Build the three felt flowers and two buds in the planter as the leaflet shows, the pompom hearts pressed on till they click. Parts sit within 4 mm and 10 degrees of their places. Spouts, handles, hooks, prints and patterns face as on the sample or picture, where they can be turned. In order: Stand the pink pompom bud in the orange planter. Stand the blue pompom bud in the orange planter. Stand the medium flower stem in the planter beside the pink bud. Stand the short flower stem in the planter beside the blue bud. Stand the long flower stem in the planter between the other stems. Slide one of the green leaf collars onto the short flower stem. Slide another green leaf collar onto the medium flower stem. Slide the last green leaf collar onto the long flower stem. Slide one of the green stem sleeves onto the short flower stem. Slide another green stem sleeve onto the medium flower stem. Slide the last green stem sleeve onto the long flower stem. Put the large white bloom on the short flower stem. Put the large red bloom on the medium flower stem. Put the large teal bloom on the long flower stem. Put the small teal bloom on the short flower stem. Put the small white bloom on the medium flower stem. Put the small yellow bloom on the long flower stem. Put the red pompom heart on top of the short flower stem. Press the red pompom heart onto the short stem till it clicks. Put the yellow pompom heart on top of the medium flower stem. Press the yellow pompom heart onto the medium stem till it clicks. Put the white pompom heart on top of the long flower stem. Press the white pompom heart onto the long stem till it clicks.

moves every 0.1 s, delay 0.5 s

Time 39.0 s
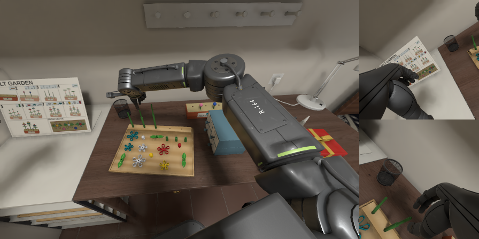C546 R451599370500600500480500598025t512521605i520558606m505558605r492534555l482533550e528542327 L386558296500600500535500406081t513510603i518411604m503410605r489410602l476412586e376533203 E479546

R502519499
R501513499
R501508499
hold
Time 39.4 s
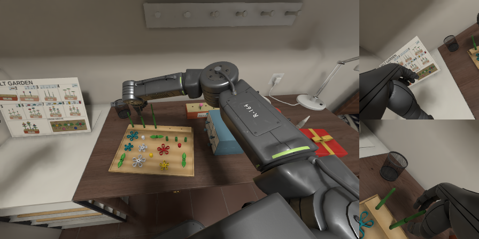C546 R450611370500600500480500598025t512521605i520558606m505558605r492534555l482533550e527547327 L385558296500600500535500406081t513510603i518411604m503410605r489410602l476412586e376533203 E479546

hold
hold
Rt500504500i500496500m500498501
Rt500506500i500494500m500496501
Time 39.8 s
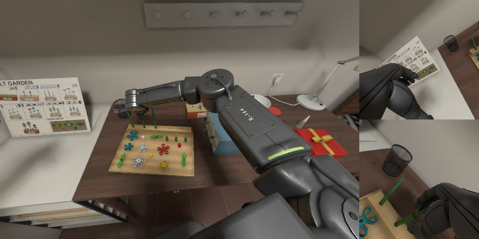C546 R451617370500600500480500598025t512521605i520558606m505558605r492534555l482533550e526550327 L386558296500600500535500406081t513510603i518411604m503410605r489410602l476412586e376533203 E479546

Ri500494500m500495500
Rt500505500i500494500m500494500
Rt500505500i500494500m500494500
Rt500505500i500494500m500495500
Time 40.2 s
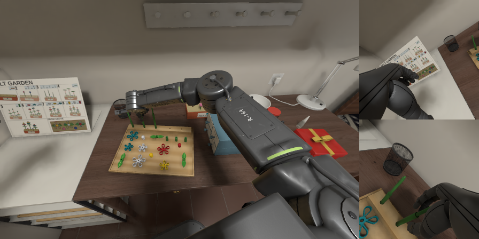C546 R451618370500600500480500598022t512522605i520556606m505558605r492534555l482533550e526550327 L386558296500600500535500406081t513510603i518411604m503410605r489410602l476412586e376533203 E479546

Rt500505500i500493500m500494500
Rt500505500i500494500m500494500
Rt500502499i500497499m500499499
Rt501507497i499497498m500498498r500500499l500500499
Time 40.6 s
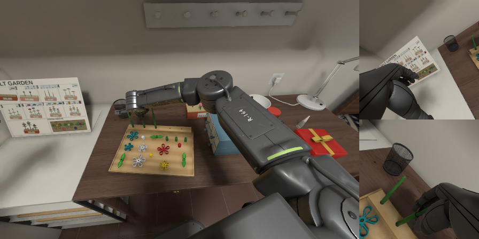C546 R451618370500600500480500598010t512528605i520550606m505551606r492534555l482533550e526550327 L386558296500600500535500406081t513510603i518411604m503410605r489410602l476412586e376533203 E479546

Rt501512496i499496498m500496497r500500497l500500498
Rt501511496m500495497l501500498
Rm500494497l501500498
Rm499493497r500500498l501500498
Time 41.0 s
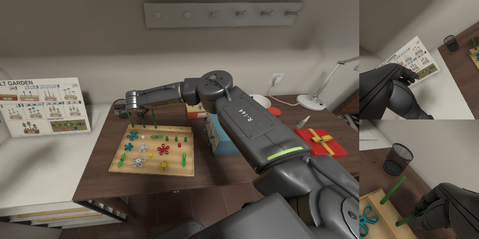C546 R451617370500600500480500598003t512530605i520544606m505547606r492534555l482533550e526550327 L386558296500600500535500406081t513510603i518411604m503410605r489410602l476412586e376533203 E479546

Rr500500498
Rr500500498l500500498
hold
Rr500500498l500500498
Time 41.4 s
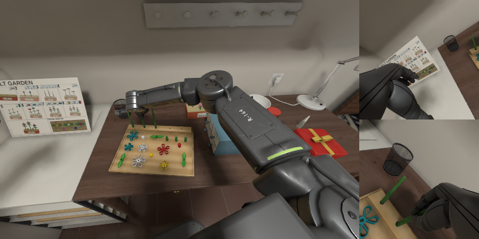C546 R451618370500600500480500598000t513533604i521543605m506548605r492534553l483533548e526550327 L386558296500600500535500406081t513510603i518411604m503410605r489410602l476412586e376533203 E479546

hold
Rm500495498r500501498l501499500
hold
hold
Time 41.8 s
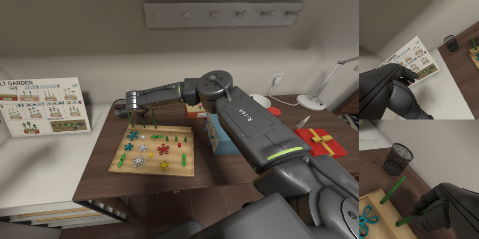C546 R451618370500600500480500598000t513533604i520543605m504548605r492534551l482533546e526550327 L385558296500600500535500406081t513510603i518411604m503410605r489410602l476412586e376533203 E479546

hold
hold
Rm500496498
hold
hold
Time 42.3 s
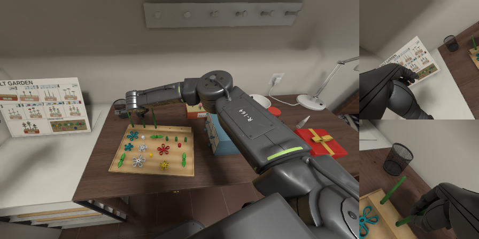C546 R451618370500600500480500598000t513533604i520543605m504548605r492534549l483532545e526550327 L386558296500600500535500406081t513510603i518411604m503410605r489410602l476412586e376533203 E479546

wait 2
R502493500
R502487500
R501481499
R502479499
R503478501
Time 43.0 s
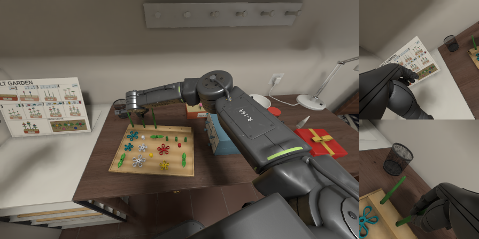C546 R451618370500600500480500598000t513534604i520543605m504549605r492534549l483532545e526550327 L385558296500600500535500406081t513510603i518411604m503410605r489410602l476412586e376533203 E479546

R507477506e505485500
R517477517500499500500e513486502
R528478528500498500500
R538481539500497500500
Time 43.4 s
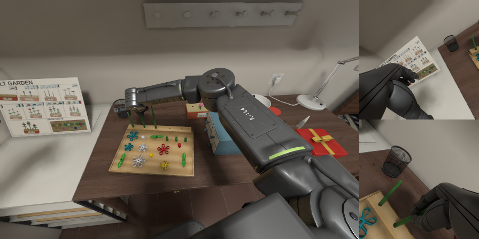C546 R451612370500600500480500598000t513534604i520543605m504549605r492534549l483532545e527548327 L386558296500600500535500406081t513510603i518411604m503410605r489410602l476412586e376533203 E479546

R544486546500496500500
R547490549500496500500
R549492549500497500500
R552492546500497500500e525503502
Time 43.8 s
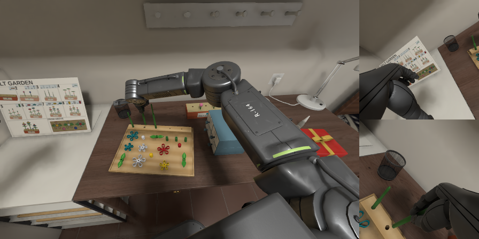C546 R456605376500600500478500598000t513534604i520543605m504549605r492534549l483532545e531543328 L385558296500600500535500407081t513510603i518411604m503410605r489410602l476412586e376533203 E479546

R555492543500497501500
R559492538501496501500
R562494533
R566495525501497500500
